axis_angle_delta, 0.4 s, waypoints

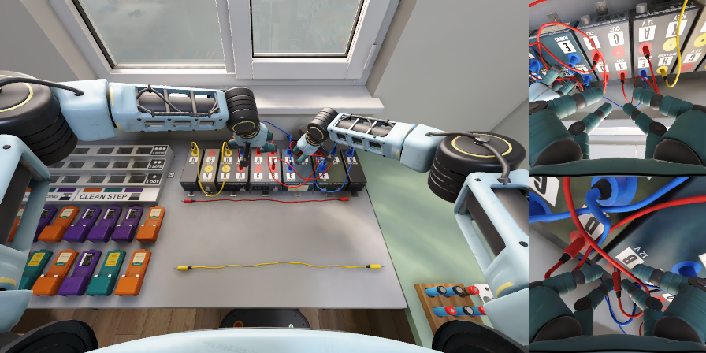R 659 -145 81, 42 6 -91, -64 72 -25, 32, tips 19 -24 109, 19 24 109, -19 11 132, -19 -12 134. L 577 27 197, 47 -9 -88, 17 98 -1, 32, tips 19 24 109, 19 -24 109, -19 -16 131, -19 16 131. Base. Head 0 53. Camera 129 0 635, 60 0 -80, 0 -100 0

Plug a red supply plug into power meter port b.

right position: -0.3 -0.5 0.0; rotation: 0.74 0.15 -0.66 10.1; gripper: 3.2; thumb: 0.0 0.0 0.0; index: 0.0 0.0 0.0; middle: 0.0 -2.1 -1.0; ring: 0.0 2.1 -0.9
left position: 0.0 0.0 0.0; rotation: 0.90 -0.43 0.09 0.1; gripper: 3.2; index: 0.0 0.0 0.0; middle: 0.0 0.0 0.0; ring: 0.0 0.0 -0.1
base: 0.0 0.0 0.0
